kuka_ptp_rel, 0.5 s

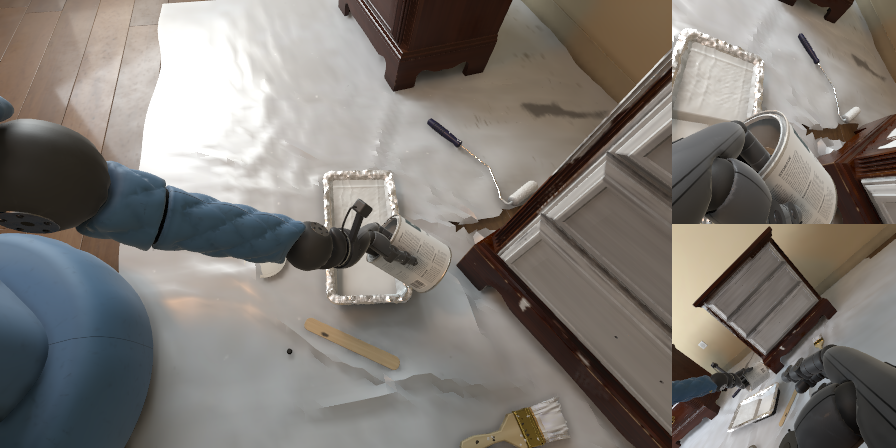R joints 52 44 -81 82 -16 39 131, 432 -79 370, -55 81 -20, 84 53 -13, 96, tips 17 -13 122, 29 106 123, 6 107 125, -18 107 121. L joints 34 12 39 40 118 9 5, 532 623 206, 88 28 -37, 46 -66 59, 0, tips 17 -33 123, 24 -49 125, 6 -47 122, -13 -51 120. Torso joints 8. Camera 552 329 761, -26 43 -87, 83 56 3

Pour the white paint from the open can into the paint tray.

R: PTP_REL {A1 0.07, A2 0.15, A3 0.00, A4 0.31, A5 -0.03, A6 -0.15, A7 0.06}
L: PTP_REL {A1 3.75, A2 -5.22, A3 20.82, A4 1.65, A5 -12.06, A6 -11.68, A7 2.23}
L: SET_ring({ring_x 0.2, ring_y 1.5, ring_z 0.9})
SET_torso({t1 -0.9})
